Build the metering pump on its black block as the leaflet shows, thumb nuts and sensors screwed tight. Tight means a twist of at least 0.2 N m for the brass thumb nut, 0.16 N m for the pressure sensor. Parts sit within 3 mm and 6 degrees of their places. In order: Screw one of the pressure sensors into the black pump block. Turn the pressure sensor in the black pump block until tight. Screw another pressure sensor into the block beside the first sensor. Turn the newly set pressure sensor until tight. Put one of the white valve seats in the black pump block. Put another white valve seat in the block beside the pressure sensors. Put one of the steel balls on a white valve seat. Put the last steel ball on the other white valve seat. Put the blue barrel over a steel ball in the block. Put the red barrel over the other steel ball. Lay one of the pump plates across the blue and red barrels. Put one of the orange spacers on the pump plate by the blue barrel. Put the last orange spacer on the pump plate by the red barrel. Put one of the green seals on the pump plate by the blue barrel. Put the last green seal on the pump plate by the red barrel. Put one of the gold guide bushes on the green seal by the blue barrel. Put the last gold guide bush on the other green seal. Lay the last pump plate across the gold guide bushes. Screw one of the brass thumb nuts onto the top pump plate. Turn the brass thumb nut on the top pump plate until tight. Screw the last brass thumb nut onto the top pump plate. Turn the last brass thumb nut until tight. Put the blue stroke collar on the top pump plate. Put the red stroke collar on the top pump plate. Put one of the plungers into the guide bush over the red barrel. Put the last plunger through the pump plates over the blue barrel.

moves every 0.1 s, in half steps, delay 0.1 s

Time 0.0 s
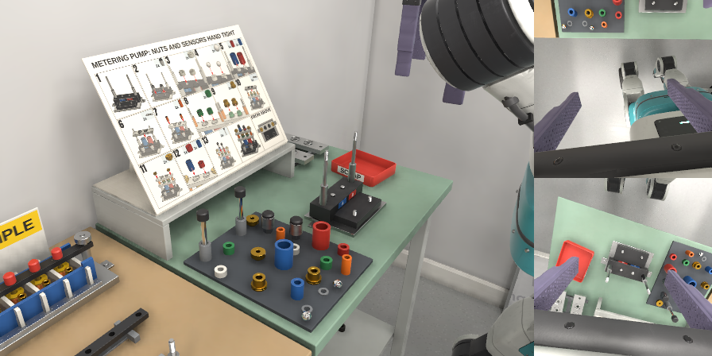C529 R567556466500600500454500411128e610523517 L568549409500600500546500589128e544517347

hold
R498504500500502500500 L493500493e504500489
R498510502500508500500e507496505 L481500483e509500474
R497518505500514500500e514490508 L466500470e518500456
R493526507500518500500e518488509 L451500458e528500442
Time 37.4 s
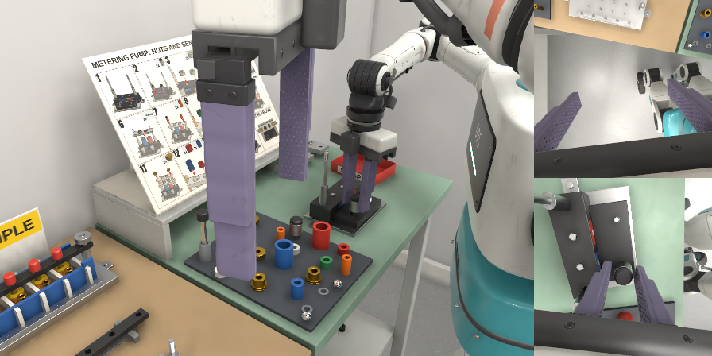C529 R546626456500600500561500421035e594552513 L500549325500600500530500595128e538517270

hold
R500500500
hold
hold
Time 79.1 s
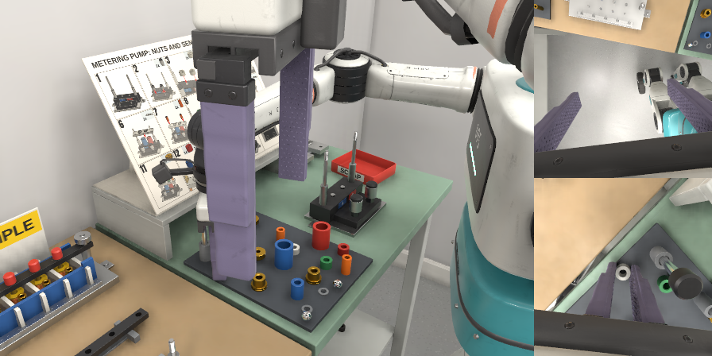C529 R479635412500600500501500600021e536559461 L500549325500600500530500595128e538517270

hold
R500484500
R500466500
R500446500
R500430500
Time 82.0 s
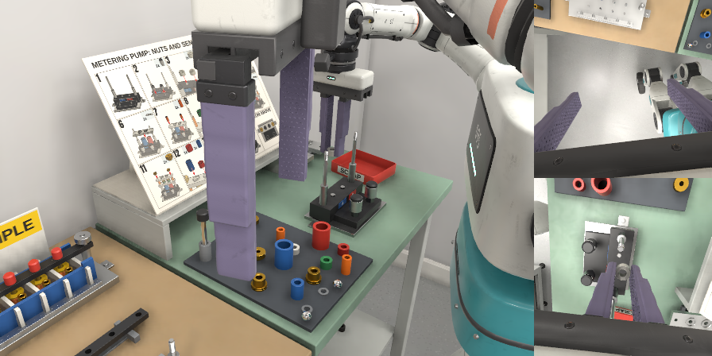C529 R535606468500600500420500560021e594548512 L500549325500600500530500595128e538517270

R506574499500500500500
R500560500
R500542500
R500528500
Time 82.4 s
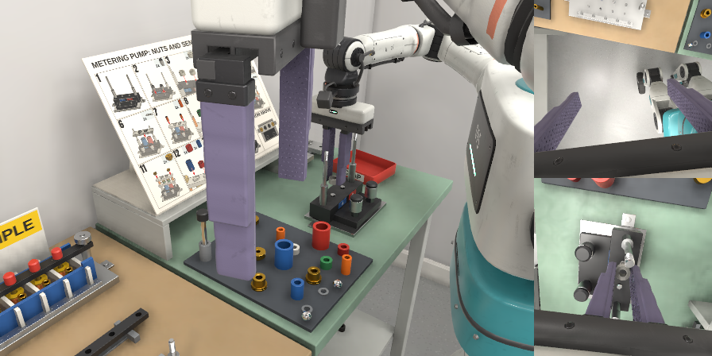C529 R536620468500600500420500560021e595553513 L500549325500600500530500595128e538517270

R500514500
hold
hold
R500504500
R498510500
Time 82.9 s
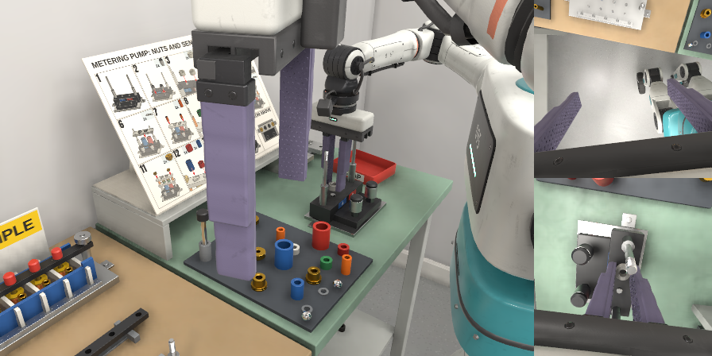C529 R536622468500600500420500560021e595554513 L500549325500600500530500595128e538517270

R500512500
R500512500
R500512500
R500512500
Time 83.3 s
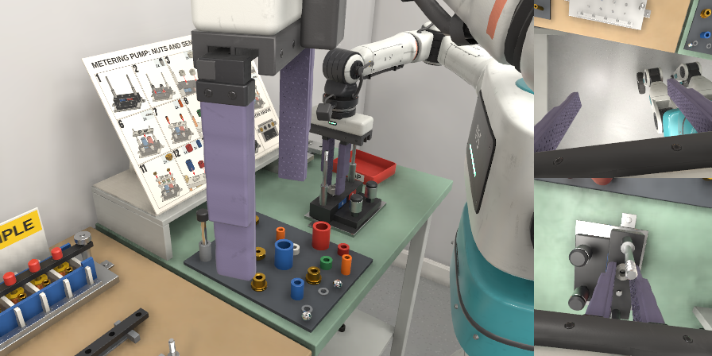C529 R536624468500600500420500560021e595555513 L500549325500600500530500595128e538517270

R500510500
R500508500
hold
hold
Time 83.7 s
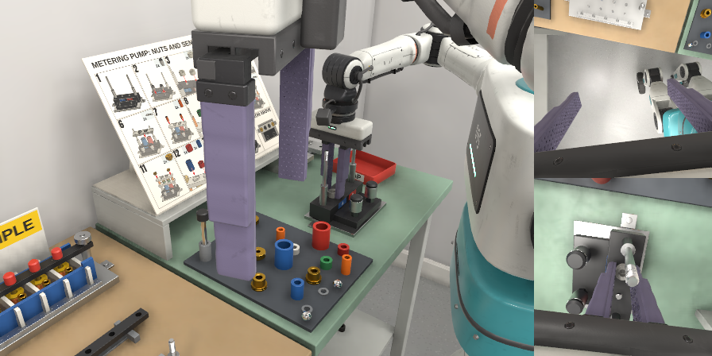C529 R536626468500600500420500560021e595556513 L500549325500600500530500595128e538517270

hold
R500504500500500500514
R500504500500500500512
hold
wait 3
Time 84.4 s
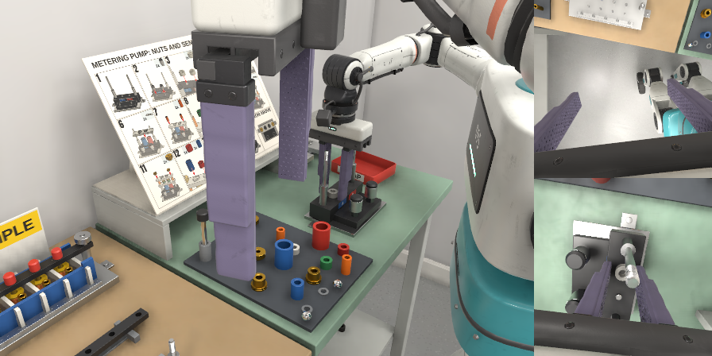C529 R535627468500600500420500560033e595556513 L500549325500600500530500595128e538517270

hold
hold
R500484500
R500466500
R500446500
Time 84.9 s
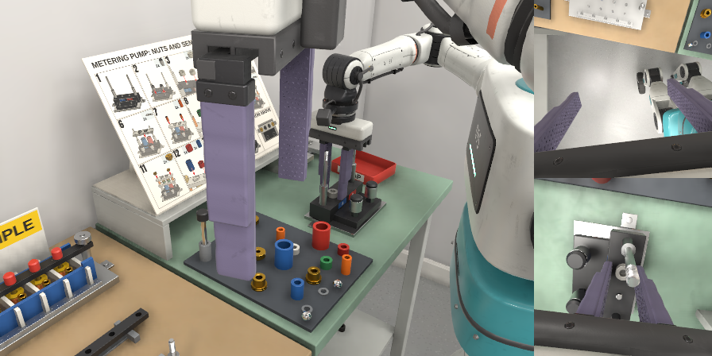C529 R536624468500600500420500560033e595555513 L500549325500600500530500595128e538517270

R500432500
R498418498
R497408496500498500500
R493406485500492500500
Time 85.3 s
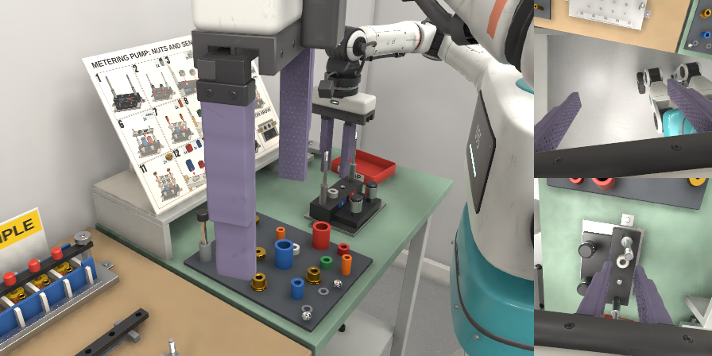C529 R535608467499600500420499560033e595549513 L500549325500600500530500595128e538517270

R485412472500484498500e464456482
R475438456500476498500
R469468443500470500500
R466498439500468500500
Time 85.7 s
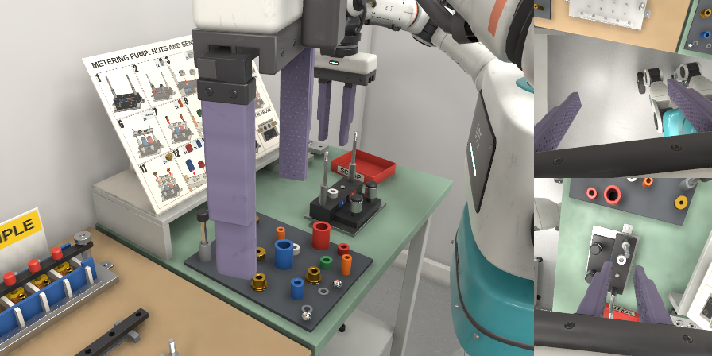C529 R531592460500600500412500547033e584541508 L500549325500600500530500595128e538517270

R464518438500466500500
R464534438500466500500
R466546439500466500500
R466556439498468500500e445512468
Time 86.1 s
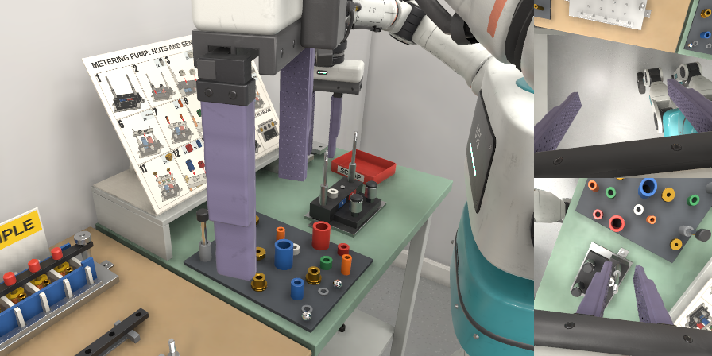C529 R523596446500600500403500523033e570542501 L500549325500600500530500595128e538517270

R466562439498468502500
R469566445498470502500
R475566452500476500500
R481558465500482502500
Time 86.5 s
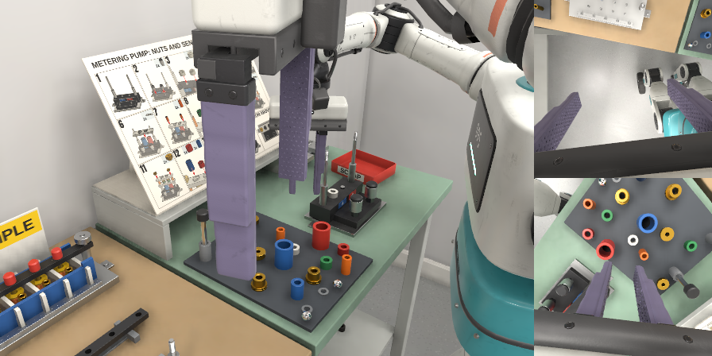C529 R516609435500600500400500501033e560545495 L500549325500600500530500595128e538517270

R485550476498488502500
R491538487498492500500
R497526494
R499514496
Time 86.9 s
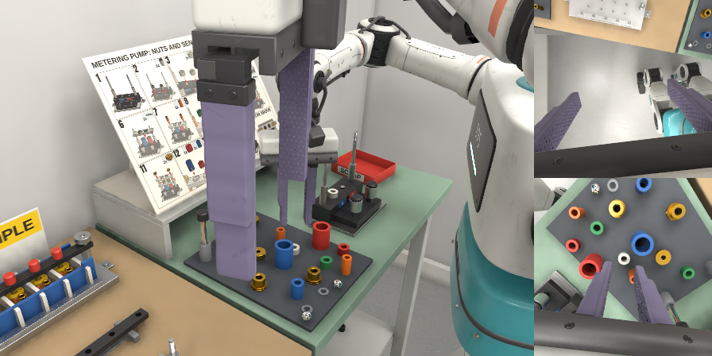C529 R513620429501600500400501491033e554551491 L500549325500600500530500595128e538517270

hold
hold
R500498502
R500500502
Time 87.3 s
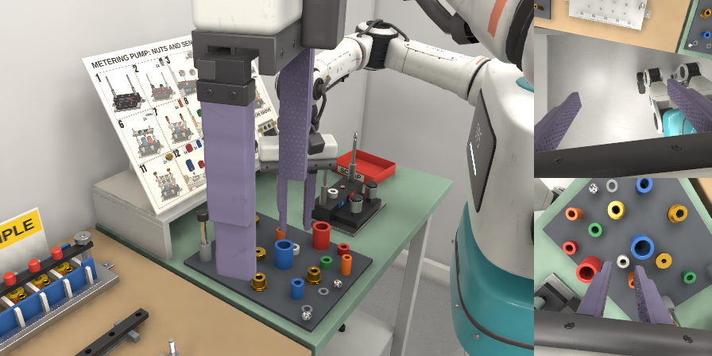C529 R513622429500600500400500491033e554552491 L500549325500600500530500595128e538517270

R500512500
R500524500
R498532500
R498536500
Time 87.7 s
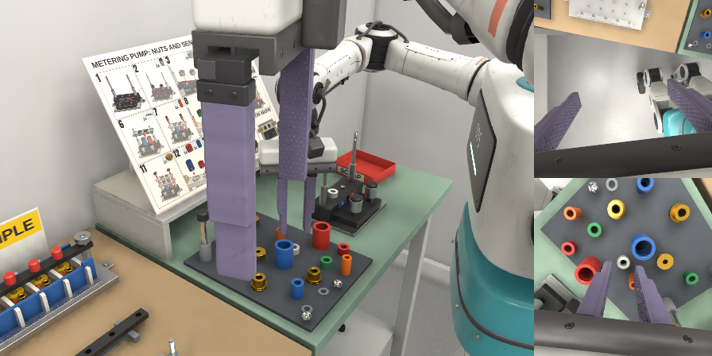C529 R513625429500600500400500491033e554554491 L500549325500600500530500595128e538517270

R500534500
R500528500
R500522500
R500518500
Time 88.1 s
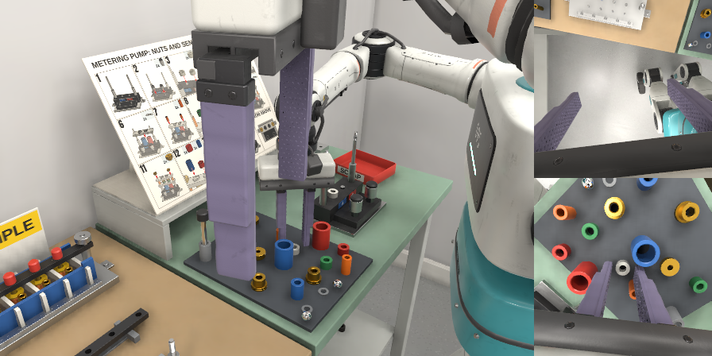C529 R513632429501600500400501491033e554557491 L500549325500600500530500595128e538517270

R500514500
R500510500
hold
hold
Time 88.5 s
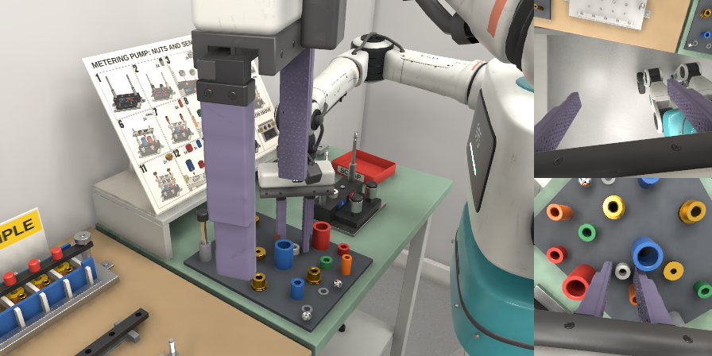C529 R513635429500600500400500491033e554558491 L500549325500600500530500595128e538517270

R500500500500500502467
hold
hold
hold
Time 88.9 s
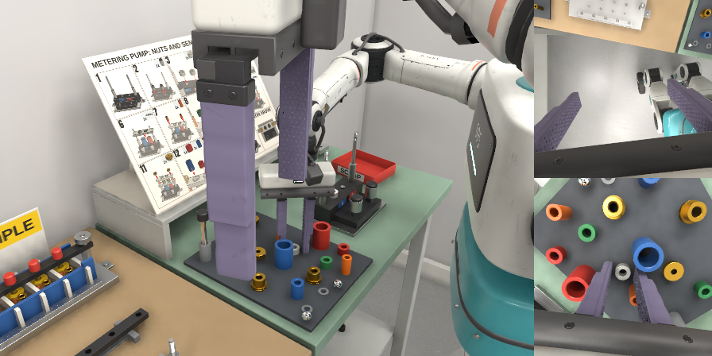C529 R513635429500600500400500491033e554558491 L500549325500600500530500595128e538517270

hold
hold
hold
hold
R500484500e500488498
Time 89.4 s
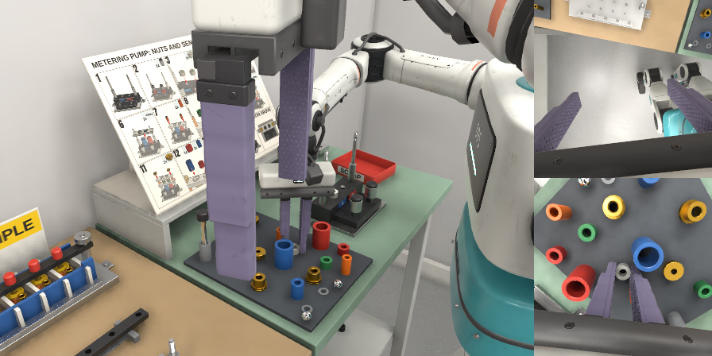C529 R513635429500600500400500491021e554558491 L500549325500600500530500595128e538517270

R500468500e502476500
R504450499
R511438502500502498500
R537438511500510498500
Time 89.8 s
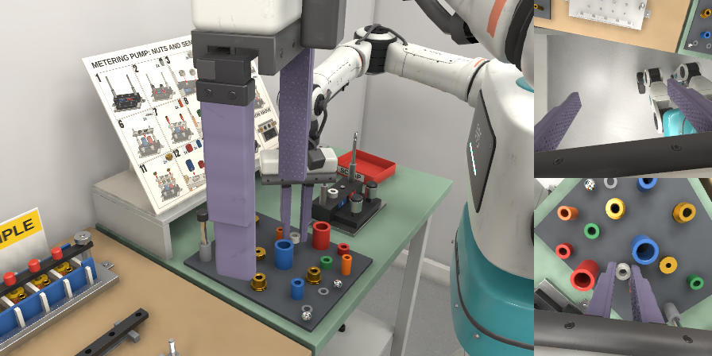C529 R513626429499600500400499491021e554554491 L500549325500600500530500595128e538517270

R565446520500518500500
R579460532500524500500
R581472542500528498500
R575480551500532498500
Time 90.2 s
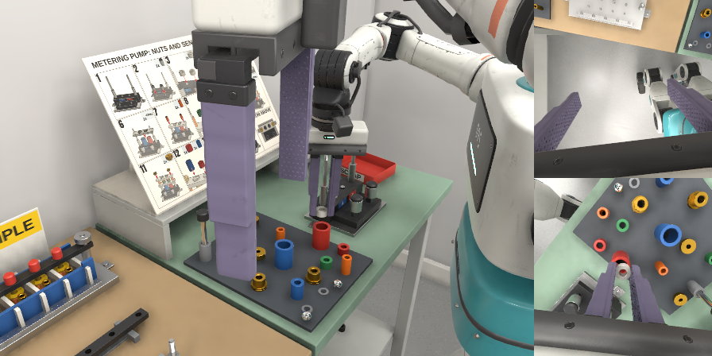C529 R530615435499600500400499509021e567548501 L500549325500600500530500595128e538517270

R566488559501532496500
R554494569501532496500
R541498578500534498500e593510539
R527504587500532500500e593514531
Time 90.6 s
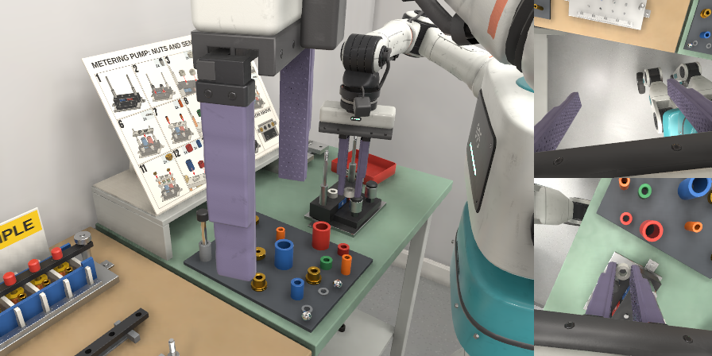C529 R542613450500600499406500534021e587550511 L500549325500600500530500595128e538517270

R513510589502532500500e584520525
R500516587502528498500
R493522581502524498500
R490524565502520500500
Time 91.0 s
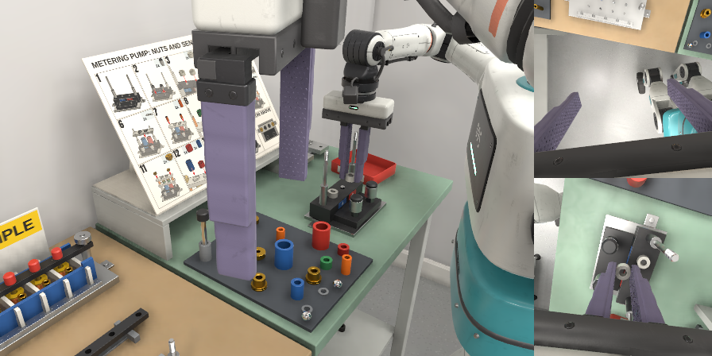C529 R543616469501600499415501553021e603555514 L500549325500600500530500595128e538517270

R491524549502514502500
R493524528502508502500
R494520513
R497512505
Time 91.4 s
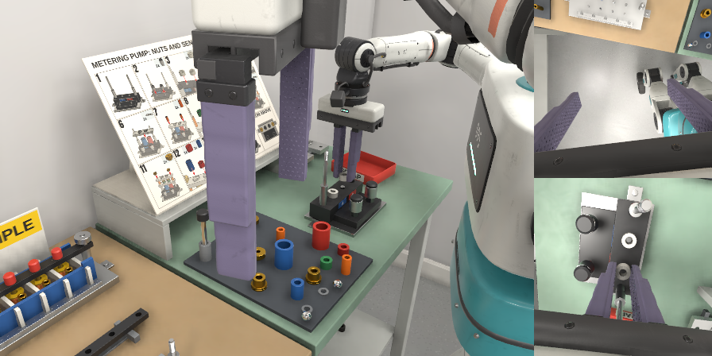C529 R542621476500600500419500559021e606557515 L500549325500600500530500595128e538517270

hold
hold
hold
R500504500
R500510500
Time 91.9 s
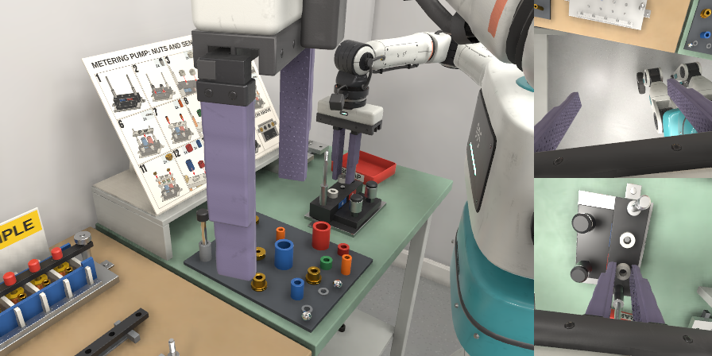C529 R542622476500600500419500559021e607557515 L500549325500600500530500595128e538517270

R500512500
R500512500
R500512500
R500510500
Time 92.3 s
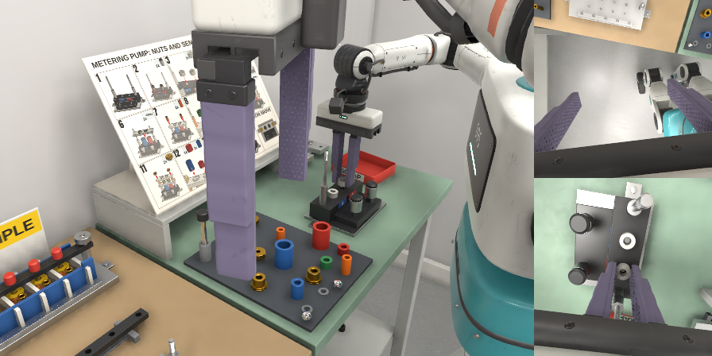C529 R542625477500600500419500559021e607558515 L500549325500600500530500595128e538517270

R500510500
R502508500
hold
hold
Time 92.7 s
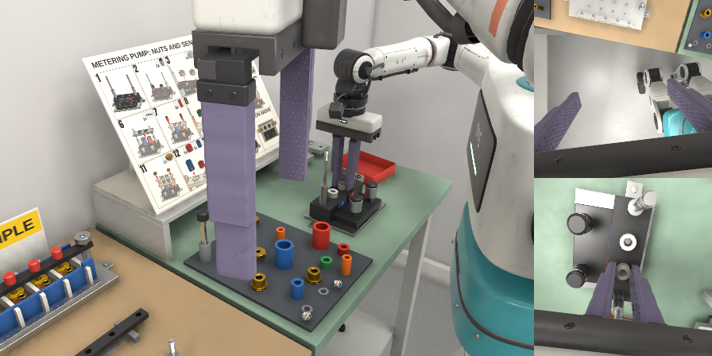C529 R542626476500600500419500559021e607558515 L500549325500600500530500595128e538517270

R500502500498500500514
R500502500498500500512
hold
hold
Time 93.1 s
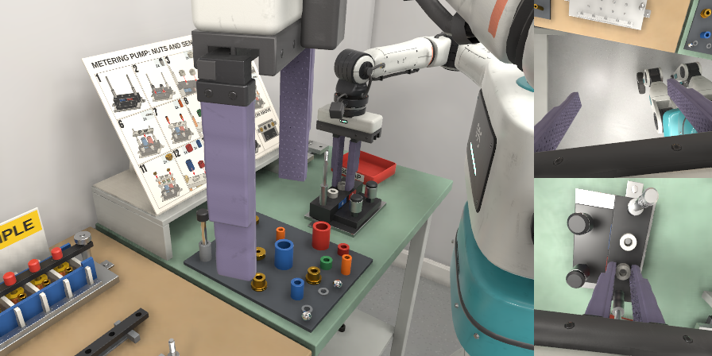C529 R542627476500600499419500559033e607558515 L500549325500600500530500595128e538517270

hold
hold
R500484500
R500468498500502500500
R503458483500506500500
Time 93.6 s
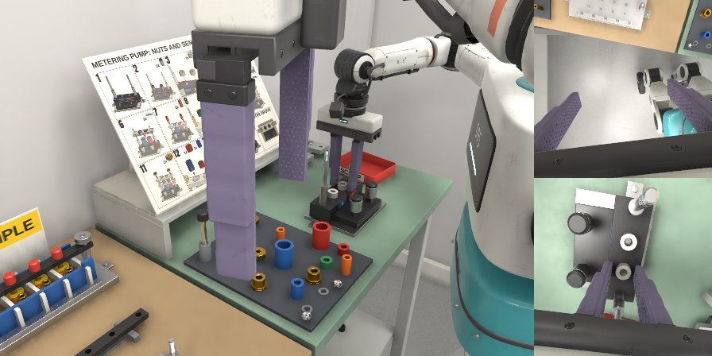C529 R542624476499600499419500559033e607558515 L500549325500600500530500595128e538517270

R507454462500510500500
R512462437500516498500e464476495
R515474416500520498500e447470490
R510486404500524500500
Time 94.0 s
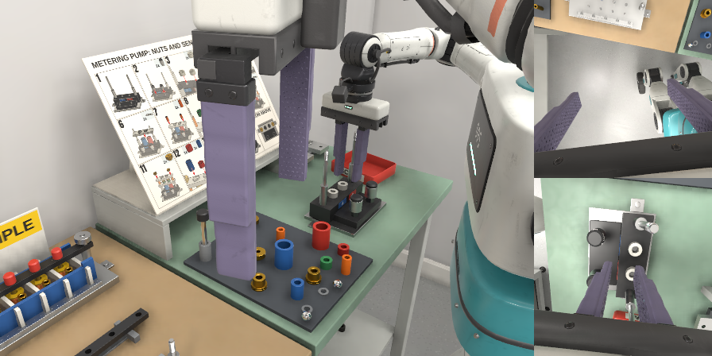C529 R544616466500600500426500567033e600553514 L500549325500600500530500595128e538517270

R506492401500526500500
R500496402500526498500
R494498401498526498500
R488502403498526500500e405472449
